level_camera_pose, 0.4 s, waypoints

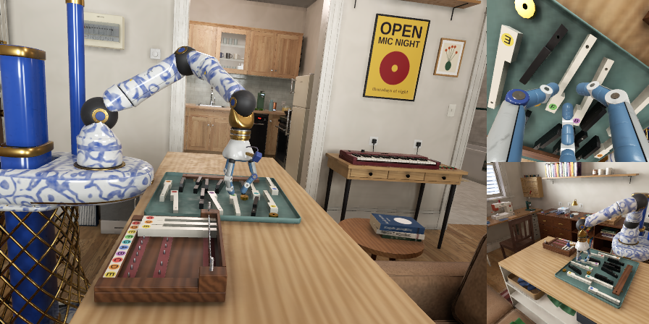R 0 283 910, -1 100 -1, -100 -1 -9, 30, tips 0 -23 147, 20 11 146, -20 11 146. Base. Camera 1209, 2 22 98, 100 -8 0
R500571477499600499400499491030t500500500i500500500m500500500 B500500500

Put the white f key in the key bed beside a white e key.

R500581477500600499400500490030m501500500
